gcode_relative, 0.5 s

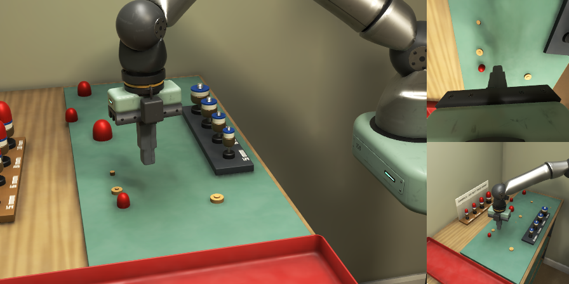R 601 129 945, 0 0 -100, -98 -18 0, 0. Camera 738 1160 1435, -22 -89 -41, -97 24 -1

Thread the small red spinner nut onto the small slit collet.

G91 G1 X46.5 Y24.2 Z-19.0 A0.1 B0.0 C21.1 S35.0
